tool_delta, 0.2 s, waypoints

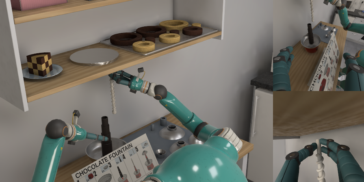R -136 636 1664, -92 -36 12, 12 3 99, 4, tips 0 -11 145, 12 10 147, -12 11 146. L -219 749 1304, 30 56 77, 93 0 -36, 126, tips 0 75 145, 12 -74 147, -12 -74 147. Base. Camera 2002, -1 40 92, 100 4 0

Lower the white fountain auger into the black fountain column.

R506461526507500503496t500532480i500471484m500476487 L500500500 B500500500
